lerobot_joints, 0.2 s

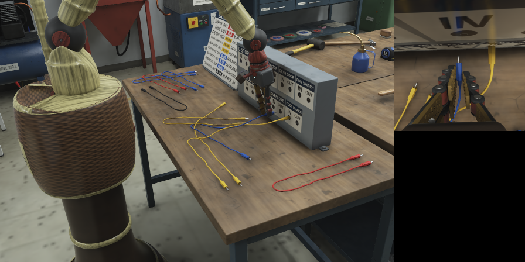R joints 19 34 30 80 8 25 -26, 672 -206 82, 19 0 -98, -1 -100 0, 11. Torso joints 353. Base. Camera -33 -1325 716, 31 82 -47, 92 -38 -7
{"j1.pos": 19.3, "j2.pos": 33.8, "j3.pos": 30.4, "j4.pos": 80.5, "j5.pos": 8.4, "j6.pos": 24.7, "j7.pos": -25.9, "grip.pos": 8, "t1.pos": 353.1, "forward.pos": 0.0, "left.pos": 0.0, "turn_left.pos": 0.0}

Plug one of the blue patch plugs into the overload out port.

{"j1.pos": 19.3, "j2.pos": 34.1, "j3.pos": 30.2, "j4.pos": 80.2, "j5.pos": 8.2, "j6.pos": 24.9, "j7.pos": -25.7, "grip.pos": 0, "t1.pos": 353.1, "forward.pos": 0.2, "left.pos": 0.0, "turn_left.pos": 0.0}
